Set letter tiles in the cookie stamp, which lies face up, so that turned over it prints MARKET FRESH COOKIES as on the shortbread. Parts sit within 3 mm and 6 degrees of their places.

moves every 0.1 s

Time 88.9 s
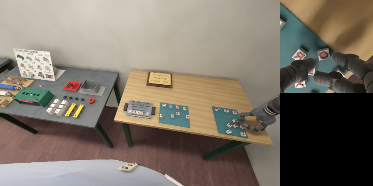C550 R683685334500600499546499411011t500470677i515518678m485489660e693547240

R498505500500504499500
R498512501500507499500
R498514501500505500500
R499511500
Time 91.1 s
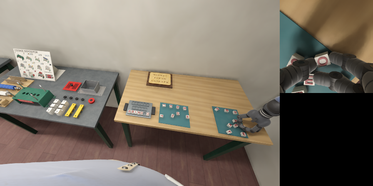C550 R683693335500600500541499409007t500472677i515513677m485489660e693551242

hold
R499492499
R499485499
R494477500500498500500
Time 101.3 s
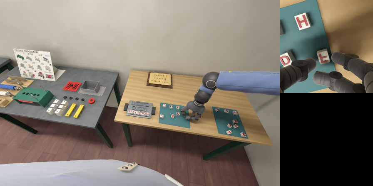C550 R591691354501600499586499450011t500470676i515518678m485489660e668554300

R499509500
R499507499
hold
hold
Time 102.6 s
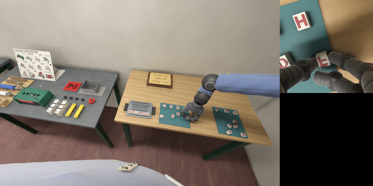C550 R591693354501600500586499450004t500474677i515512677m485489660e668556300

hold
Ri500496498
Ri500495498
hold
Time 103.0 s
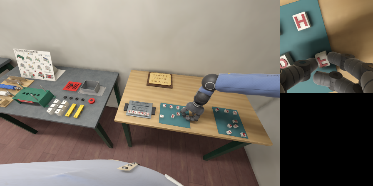C550 R591693354501600500586499450003t500474677i515510676m485489660e668556300

R499498499
R499492499
R498485500500501500500
R495477501500505500500
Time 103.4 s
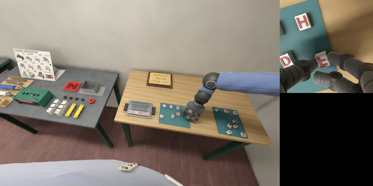C550 R591690354500600500586499449003t500474677i515510676m485489660e668554300

R491473501500509500500e500486502
R484474504500517500500
R477479506500524500500
R471487508500532500500
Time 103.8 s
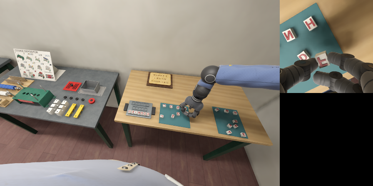C550 R584680356500600500568500427003t500474677i515510676m485489660e667550303

R466493509500538500500
R464497509500541500500e480509524
R463499510500541500500
R463499510500541500500
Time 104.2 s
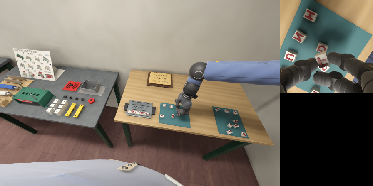C550 R572679359500600500524500403003t500474677i515510676m485489660e658553312

R463498509501541500500
R463499508501541500500e478511521
R463499509501541500500e473497525
R463499510501541500500e471492526
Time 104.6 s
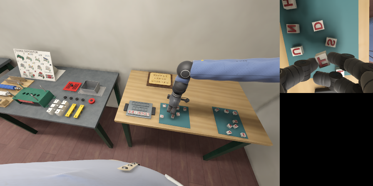C550 R555680364500600501459501409003t500474677i515510676m485489660e648556322

R463499509501541500500
R463498509500541500500e469497524
R464498509501541500500e467494524
R463498510501542500500
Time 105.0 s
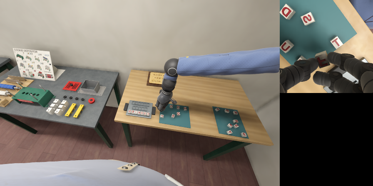C550 R540679368501600502415501447003t500474677i515510676m485489660e635553333

R464500508501542500500e466493522
R464500509501541500500e465493521
R463498510501541499500
R463502509500541500500e464499519
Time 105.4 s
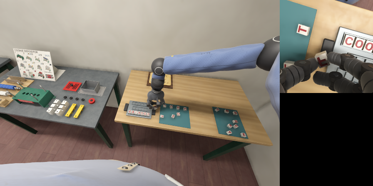C550 R525680372502600501400502504003t500474677i515510676m485489660e621554341

R465504509500540500500e463498518
R469507509501535500500e469509514
R474511505501528500500e477521509
R483510503501519500500e484513506
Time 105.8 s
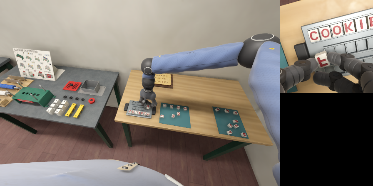C550 R514684375503600500413502549003t500474677i515510676m485489660e608556347

R489509502500512500500e489504504
R495507501500506500500e492502503
hold
hold
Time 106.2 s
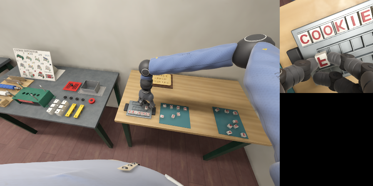C550 R512686376503600500417502555003t500474677i515510676m485489660e604557349

hold
R498500500500500500500
R496502501500501499500
R496505501
R498506500
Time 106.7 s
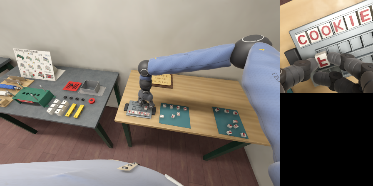C550 R511687376503600500417503556003t500474677i515510676m485489660e602557349

R500506499
R499505499
R499504499
R498503500
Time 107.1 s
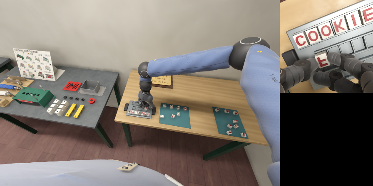C550 R512690376504600500417503556003t500474677i515510676m485489660e602559349

R499503500
R499503500
hold
R499500499
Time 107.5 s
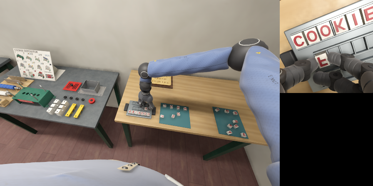C550 R512691376503600500417503556003t500474677i515511677m485489660e602560349

hold
hold
Rt500497500i500502500
Rt500498499
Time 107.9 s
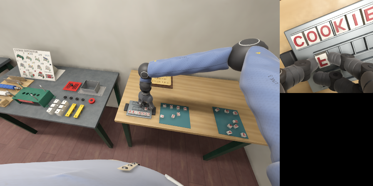C550 R512692376503600500417503556004t500474677i515511677m485489660e602561349

Rt500498499
Rt500497500i500502500
Rt500496501
Rt500498500i500503500
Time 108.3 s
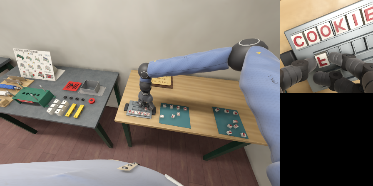C550 R512691376504600500417503556009t500470677i515513677m485489660e602560349

Ri500504501
Ri500504501
Ri500503501
Ri500502501
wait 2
